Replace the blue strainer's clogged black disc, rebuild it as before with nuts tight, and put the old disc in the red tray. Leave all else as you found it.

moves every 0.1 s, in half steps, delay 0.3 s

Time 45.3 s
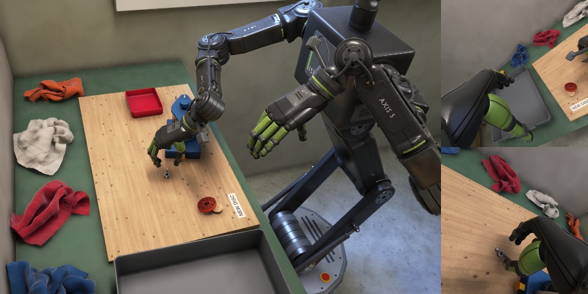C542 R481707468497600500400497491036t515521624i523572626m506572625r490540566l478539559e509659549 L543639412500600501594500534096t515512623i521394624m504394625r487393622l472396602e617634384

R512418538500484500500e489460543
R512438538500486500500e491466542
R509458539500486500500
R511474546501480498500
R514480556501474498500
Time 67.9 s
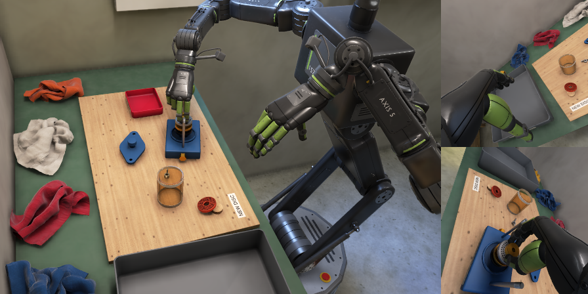C542 R490698506500600496503496400021t516530624i524564625m506566625r490541558l479540552e513653600 L543639413500600500594500534096t515512623i521394624m504394625r487393622l472396602e618634384

R505496498500444500500i498487495r499502499
R505496498500474500500
R505496498500492500500
hold
hold
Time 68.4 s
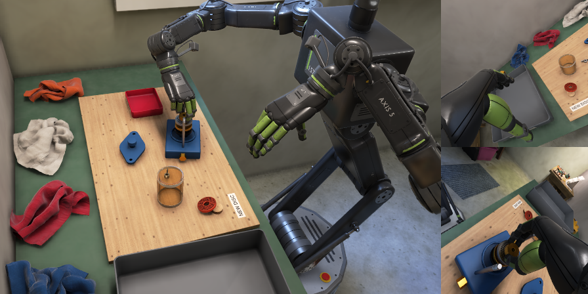C542 R490698506503600496561495421021t516529624i524563625m506565625r490543556l478541551e509655588 L543639413500600500594500534096t515512623i521394624m504394625r487393622l472396602e618634384

Rt500517495i498493498m500492497
R505496498500502500500t500502500i500499500m500499500
R505496498502518501500t500498500i500502500m500502500
R504498499502538501500t500497500i500504500m500504500e509494533
R506500502502560501500t500498499i500504500m500505500
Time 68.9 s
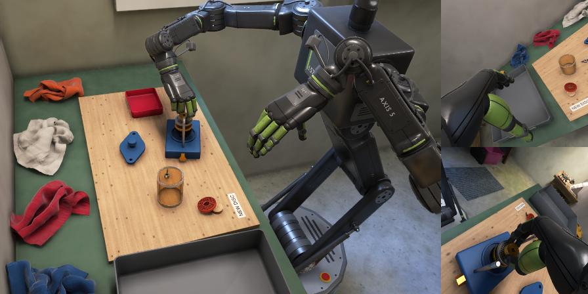C542 R490698506503600496561495421021t516528624i524564625m506565625r490543556l478541551e509655588 L543639413500600500594500534096t515512623i521394624m504394625r487393622l472396602e618634384

R506500502500578500500m500502500
R504498501500582500500
R502498501500580500500
R502498501500576500500t500499500i500501500m500501500r500499502l500499502e513498524
R504498501500576500500r500498506l501498505e511524510
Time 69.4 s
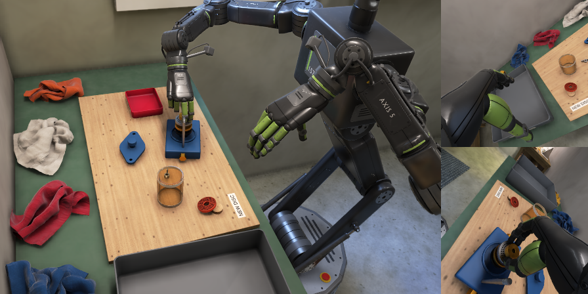C542 R490698506501600496507496400030t516524624i524568625m506569625r490543556l478541551e513653601 L543639413500600500594500534096t515512623i521394624m504394625r487393622l472396602e617634384

R502498501500580500500t499499501i499502500r500499504l500499504
R500498500500586500500r501497504
R500496500499584502500r500498503l500500502
R500496500499574502500r500498503
R499498502500554500500r500500502
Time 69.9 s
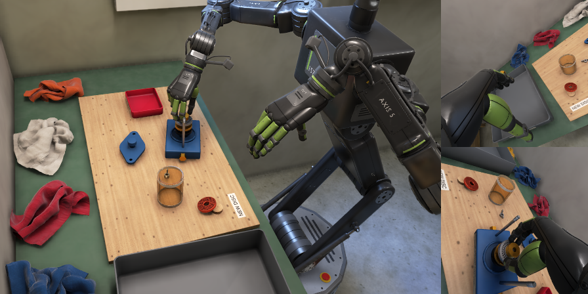C542 R491699505498600497445496417032t516523624i524570625m506570625r490541560l478540555e516655604 L543639413500600500594500534096t515512623i521394624m504394625r487393622l472396602e617634384

R499500502502528501500r500500502l501500502
hold
Rr500501502
Rl500500501
R499498508501500498500
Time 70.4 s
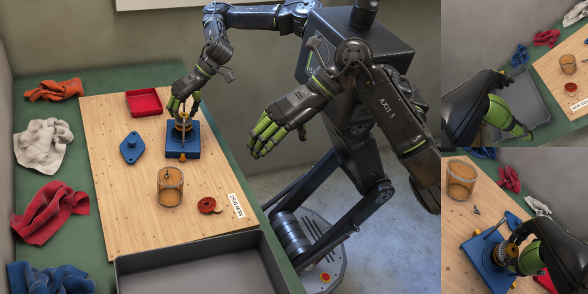C542 R490698505496600498412495453033t515523625i524570625m506570625r490539564l479540558e512659595 L543639412500600501594500534096t515512623i521394624m504394625r487393622l472396602e617634384

R492498523502500494500l500499501
R490498533503500492500
R500498534
R513498517i500499500
R523498485i500498500
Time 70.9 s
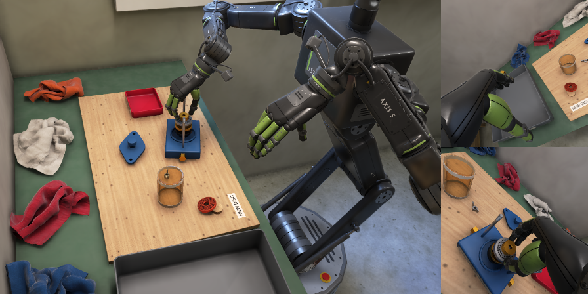C542 R489698509499600499412499453033t515523625i524571625m506570625r490540566l479539559e513658598 L543639413500600501594500534096t515512623i521394624m504394625r487393622l472396602e617634384

R530498458i500496500
R537498445i501493499
R522498453i500490499m501499500
R487500472i500496500m501493499
R459498502500498500500i500501500m501495499
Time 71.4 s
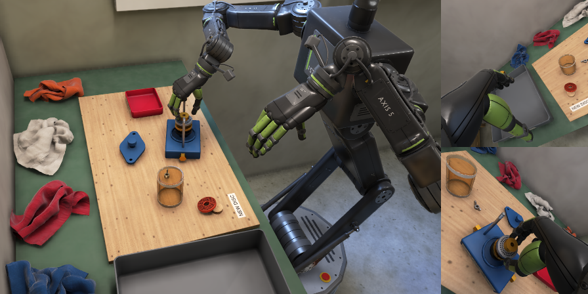C542 R493698505500600499411499454037t515523625i524572626m505576626r490540566l479539559e512659593 L543639413500600500594499534096t515512623i521394624m504394625r487393622l472396602e617634384

R458498534m500499500
R478498554
R504500559t495504499
R526500535t496505499e512492530
R532496493t499502500
